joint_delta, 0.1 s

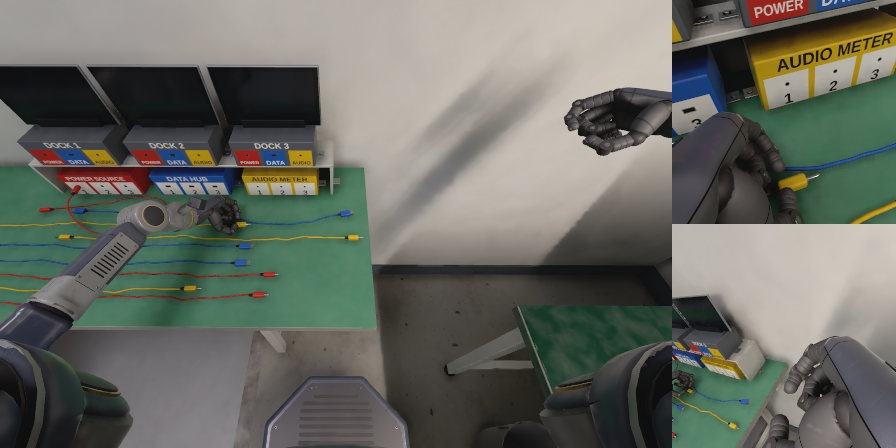R joints 77 81 -60 63 129 -91 2, 476 -383 1140, -16 81 -56, 98 19 0, 11, tips 17 29 107, 18 66 108, 6 43 74, -10 40 66, -22 39 60. L joints 71 56 -93 78 84 -40 6, 546 267 809, 0 -50 -87, -100 0 0, 7, tips 18 -31 106, 18 -63 108, 6 -43 74, -10 -40 66, -21 -39 60. Torso joints 564. Base. Head 0 54. Camera 107 -1 1415, 59 0 -81, 0 -100 0

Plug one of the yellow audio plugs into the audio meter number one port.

R500500500500500500500501t500500500i500499500m500500500r500500500l500500500 L498492497495494507497501t500500500i500501500m500500500r500500501l500500500 B500500500 E499499
